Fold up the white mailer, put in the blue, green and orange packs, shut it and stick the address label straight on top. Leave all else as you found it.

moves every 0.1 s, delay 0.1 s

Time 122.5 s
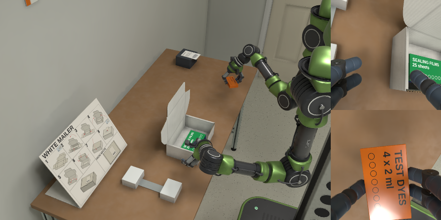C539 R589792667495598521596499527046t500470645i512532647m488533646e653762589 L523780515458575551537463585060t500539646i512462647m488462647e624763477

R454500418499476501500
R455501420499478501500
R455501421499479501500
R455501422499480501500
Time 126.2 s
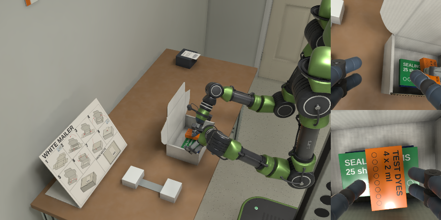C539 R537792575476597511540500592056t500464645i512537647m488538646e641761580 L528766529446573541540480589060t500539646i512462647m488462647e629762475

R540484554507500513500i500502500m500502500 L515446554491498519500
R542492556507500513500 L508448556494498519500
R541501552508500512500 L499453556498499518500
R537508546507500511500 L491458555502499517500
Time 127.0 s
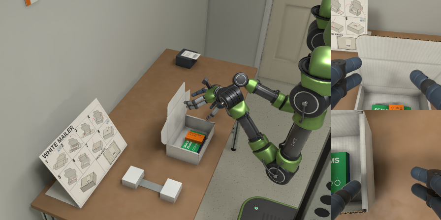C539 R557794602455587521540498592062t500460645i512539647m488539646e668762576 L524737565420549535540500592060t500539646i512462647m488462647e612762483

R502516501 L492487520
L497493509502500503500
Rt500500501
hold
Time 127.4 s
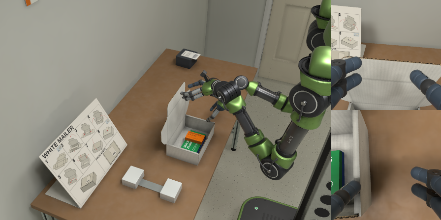C539 R557797603454586521541499591062t500460645i512539647m488539646e669762575 L522733570418544536540500592060t500539646i512462647m488462647e609762486

hold
L500500500
Rt500500501
L500500499
L499500499
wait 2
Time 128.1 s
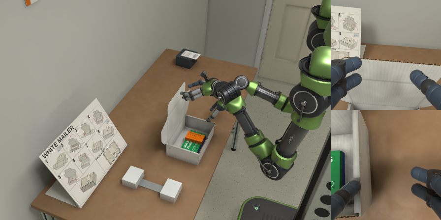C539 R557797603454586521541500591063t500460645i512539647m488539646e669762575 L522733570418544536540500592060t500539646i512462647m488462647e609762486

hold
hold
L486500507501500503500
L471501515502500505500
L458502522503500507500
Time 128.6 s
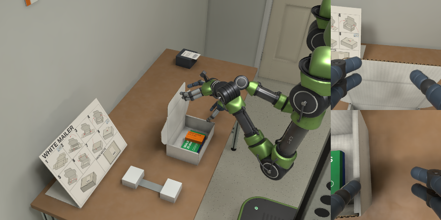C539 R557797603454586521541500591063t500460646i512539647m488539646e669762575 L519734571417542536540500592060t500539646i512462647m488462647e607762487

L456504524503501507500
L469510517502501506500
L487516507502500504500
L507516497
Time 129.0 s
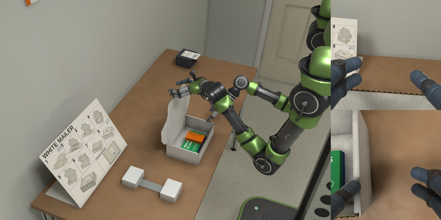C539 R557797603454586520540500591063t500460646i512539647m488539646e669762575 L506736578414535538541501591060t500539646i512462647m488462647e602761491

L520513491
L527511488
L529515487
L529523487
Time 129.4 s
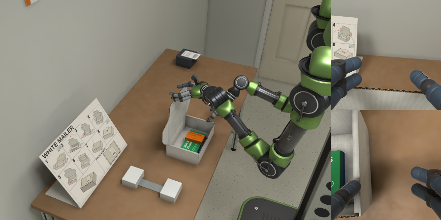C539 R557797603454586521541500591063t500459646i512539647m488539646e669762575 L512740575414533538540500591060t500539646i512462647m488462647e610762485

L527530488
Rt500501501 L522540490
L514549493
R499504500t500502500 L505549497
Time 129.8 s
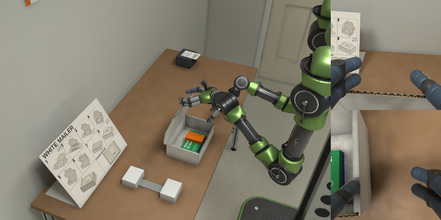C539 R558797603454586521541500591064t500459646i512539647m488539646e669762575 L522748571413534537540502592060t500539646i512462647m488461646e618763477

Rt500502500 L499545500502501499500
L495542503
L492538503
L499524496500500497500
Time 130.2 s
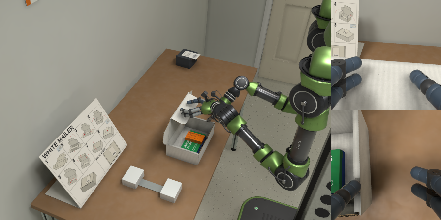C539 R557797602454586521540499591063t500459646i512539647m488539646e669762575 L521761571414533538541501591060t500539646i512462647m488462646e621763474

Rt500502500 L511507487499500496500
L523494476499500495500m500500501
L530486468498500494500
L530480463498500493500
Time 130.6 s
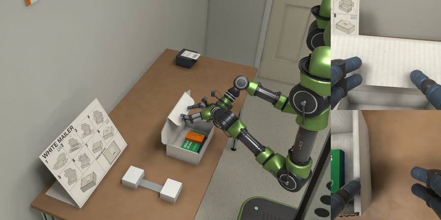C539 R557797602454586521540500592063t500460646i512539647m488539646e669762575 L525764566415537537541501591059t500539646i512462647m488463647e626762469

L526476462497500493500
L520477466497500494500
L514480473498500495500
L508487483
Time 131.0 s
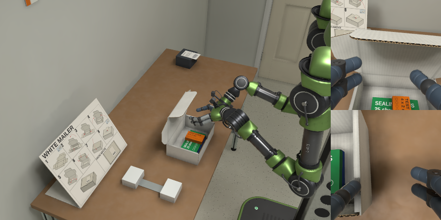C539 R557797602454586521540499591063t500460645i512539647m488539646e669762575 L534757554418545537541500591060t500539646i512462647m488463647e633761463

Lm500500499
hold
L501499499499500500500
hold
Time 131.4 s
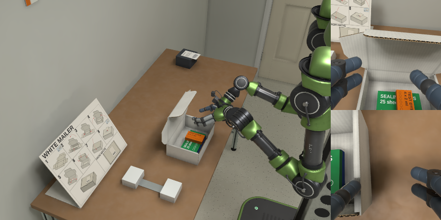C539 R557797602454586521540499591063t500460645i512539647m488539646e669762575 L535755551419546536541500591059t500539646i512462647m488463646e634760463

hold
L500500501
R502497502501500499500t500503500i500498500m500498500 L494500496501499498500
R505484504t500508499i500494500m500494500 L483501488504497495500
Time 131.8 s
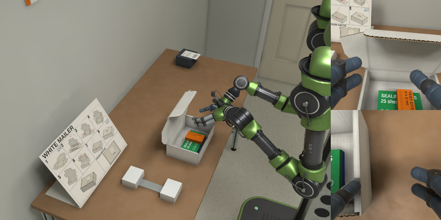C539 R557797603454586521540499591063t500460646i512539647m488539646e669762575 L535755551419547536541500591060t500539646i512462647m488463646e634760463

R512472514498501502500t500514498i500490499m500490499 L470502477506494491500
R522464528495504506500t500499500i500501500m500500501 L459503468508491488500
R516462539492509509500i500504500m500503500 L452504462509490486500
R493460542491516510500 L448504460510489485500
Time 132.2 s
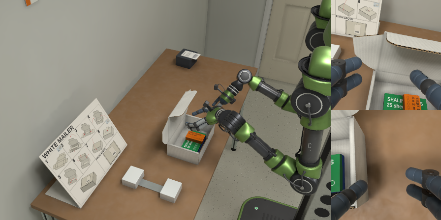C539 R562787610451585519544506590055t500464645i512536646m488535647e669762573 L523756542423554534532488594060t500539646i512462647m488463646e631762470

R466458539490521510500 L445504463511487483500
R448457535489525509500t500499500m500501500 L440505470513484481500
R441458531488527510500 L437505482514481479500
R439459526487528511500 L435506497515479477500
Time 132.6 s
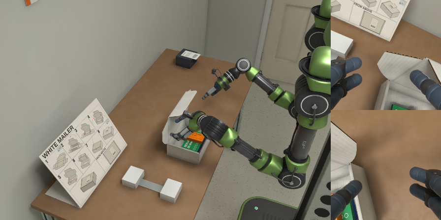C539 R548773623447582522564522573059t500461645i512538646m488537646e657763581 L504758531430565530512469594060t500539646i512462647m488463646e617763477

R439464518486527513500 L441507512514479478500
R440471509486525513500 L453510524512481481500
R446485498489520511500 L469513531508486486500
R458499487 L485515531
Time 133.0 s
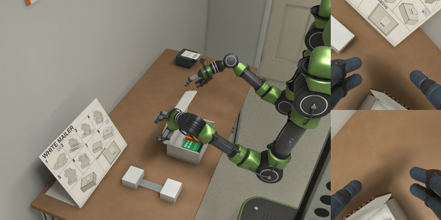C539 R528763627444579525578541547060t500461645i512538646m488537646e644761587 L486762537441576526483456588060t500539646i512462647m488463646e599761483

R473507483498506504500 L496512526502496497500
R487507487 L502508515
hold
hold
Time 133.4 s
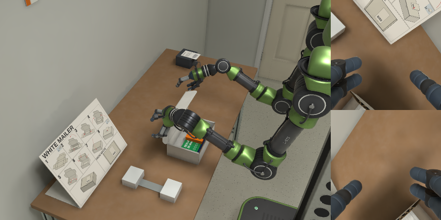C539 R521765623443578526579544542060t500461645i512538646m488537646e642761586 L485765543442577526479455587060t500539646i512462647m488463646e597760485

hold
hold
R504500493 L506500504
R507500487499500499500 L512500508499500499500
R512501482 L519500507
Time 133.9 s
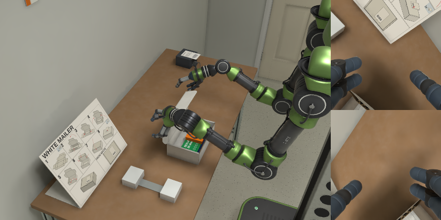C539 R521766622443578526579544542060t500461645i512538646m488537646e643761586 L486766544442577526479455587060t500539646i512462647m488463646e598760485

R515501480 L524500504
R517501476 L528500503
R517501472 L532501505
R514501468m500494500 L534501509
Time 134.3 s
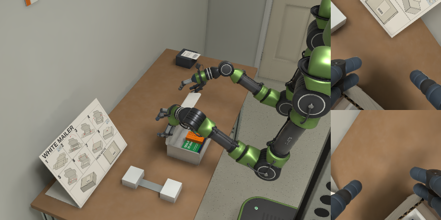C539 R526766616443578526579543543063t500461645i512538646m488543646e648762583 L493766545442578525479457588062t500539646i512462647m488457646e604762483

R511502465m500490500 L535502513m500509501
R506503465m500489500 L532503518m500511501
R502504466m500490500 L529504521m500510500
R501504467 L527502523m500509500
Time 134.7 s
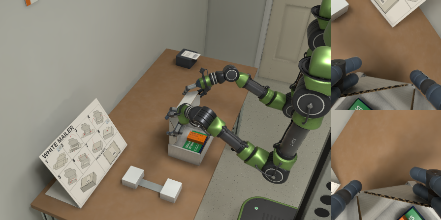C539 R529766605443578526579543542061t500461645i512538646m488539646e653763580 L504767549443578525479457588061t500539646i512462647m488460647e610762481

R505505468m500494500 L527503521
R515509474t500501500 L529507509
R524514481 L530513496m500507499
R529519486 L530518487
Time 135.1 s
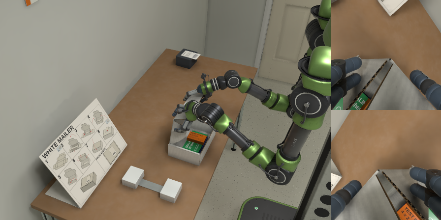C539 R531769596443578526580544542059t500461645i512538646m488536647e659763579 L512768555443578525478457587060t500539646i512462647m488463647e616763478

R530523489 L529522485
R529526491m500498499 L527526484
R527528494500499499500m500498500 L524528484m500502500
R526529498501497498500m500499500 L520529482498502500500m500501500
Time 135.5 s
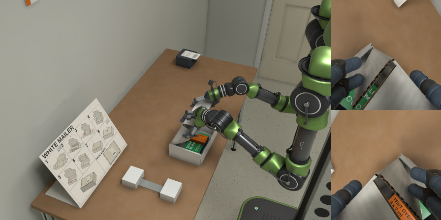C539 R541776593443578526579544542058t500461645i512538646m488534646e671762578 L522776550443578525479456587058t500539646i512462647m488466646e626762471

R525529502503495497500m500501500 L516529480496504500500m500499500
R523528506506491495500t500502500 L511529479493509501500
R519527507508487494500m500501500 L508528480490513501500t500498500m500499500
R515526506509484493500m500502500 L506527484488516502500m500499500
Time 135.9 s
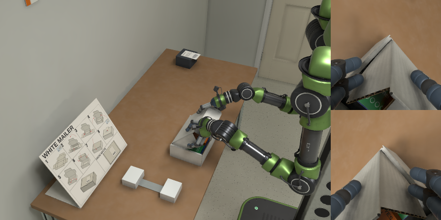C539 R549786593445579525578539549059t500460645i512538646m488535646e678761576 L527786544444579525484461591059t500540646i512462647m488465646e633761468

R512524505509484493500m500502500 L505524488488516503500m500498500
R507516502507489495500m500502500 L503518493492512502500t500497499m500498500
R504509501504494497500 Lm500498500
hold
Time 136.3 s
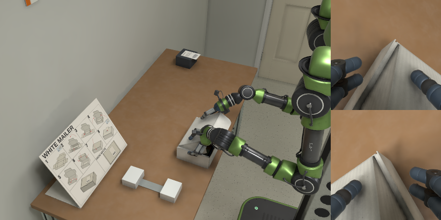C539 R552793595446581524571528564059t500461645i512538646m488537646e679761575 L528793540446580525500471596060t500540645i512462647m488463646e634761468

Lt500497500
L500500499499500500500t500497500
hold
Lt500496500
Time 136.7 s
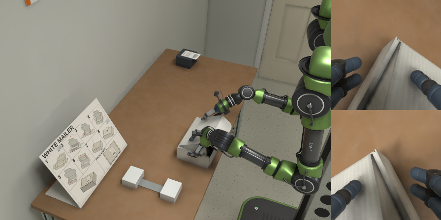C539 R553793595446581524570527565059t500461645i512538646m488537646e679761575 L528793540446580525502472596060t500540645i512462647m488463646e634761468

R501502500 L501502499
R503505499 L502505498
R504508498 L504508497
R505509498 L504509497t500496501
R505508498 L504508497
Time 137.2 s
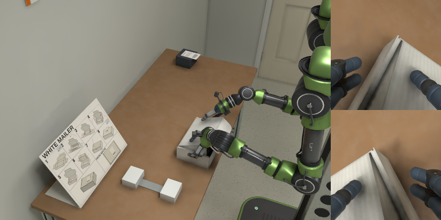C539 R553795595446581524571527565059t500461645i512538646m488537646e680761575 L529795539446580525502472596059t500539645i512462647m488463646e635761468

hold
Lt500497500
hold
hold
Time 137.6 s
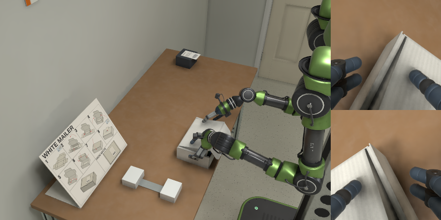C539 R554797594446581524571528565059t500461645i512538646m488537646e681760575 L530796539446580525502472596058t500538646i512462647m488463646e635761468

R503485501503497500500t500493501i500509500m500509500 L498486502497502498500t500498499
R505469503506494500500t500489500i500510500m500510500 L496471504494505495500
R507452505509491501500m500509500 L493455506491508493500
R509444504511489500500t500495499 L489450509489512490500t500500499
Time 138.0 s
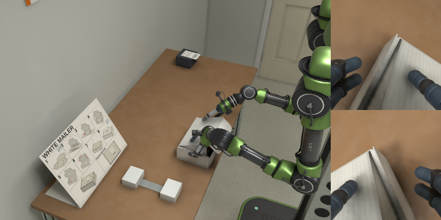C539 R555789595445580525567524570077t500452646i512546647m488546647e681760574 L529789540451584523505477597057t500536645i512462647m488463646e630762470

R511441498515483500500t500499500 L480458517486520487500t500502500
R512442489520478501500 L470470527482528485500
R513448478525471501500 L462483535480534483500t500502501
R514455468529466501500 L460492541480536482500
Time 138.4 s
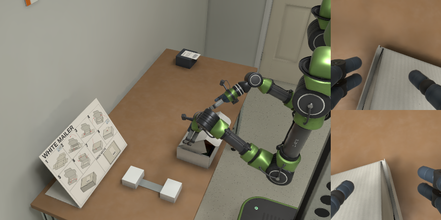C539 R559770593438573528548508587079t500451646i512547646m488547647e681760574 L520779548470594518530492595058t500538645i512462647m488463646e603761485

R513463460531463500500 L469507546483530483500
R511471456532463500500 L482522549486522485500
R505484452534463499500 L496535546490512489500
R500497450534465499500 L504541540494505493500
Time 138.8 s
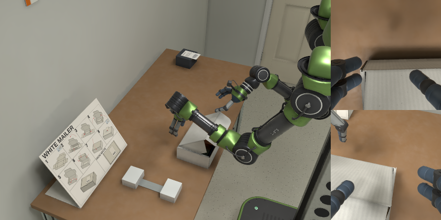C539 R562759579426563525509473596079t500451646i512547646m488547647e680761578 L512785563492599506555500583059t500539646i512462647m488463646e579751501

R496507452532469499500 L510542526497501496500
R494511458526475499500 L512540513
R495509472517484499500 L513537503
R498505485509491499500 L513532499
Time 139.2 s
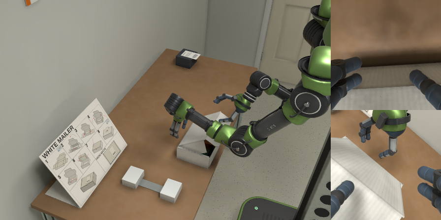C539 R560762565420556520481444581079t500451646i512547646m488547647e676761582 L515798570496600503556500583059t500539646i512462647m488463646e579750504

L510522498
hold
hold
hold
